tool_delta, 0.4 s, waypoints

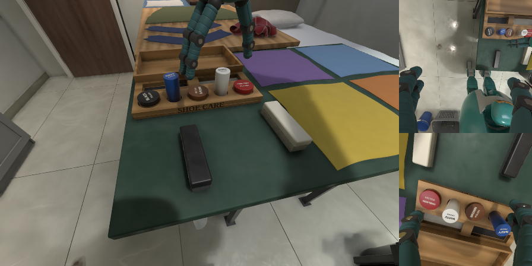R 40 123 303, 0 100 1, -84 0 -54, 126, tips 0 -75 145, 12 74 146, -12 75 146. L -238 -214 168, 0 100 0, 98 0 21, 126, tips 0 75 145, 12 -74 147, -12 -74 147. Base. Head -12 48. Camera 1041, 0 74 67, 100 0 0

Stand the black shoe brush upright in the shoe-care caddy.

R539549503500500444500t500500500i500499500m500500500 L500500500
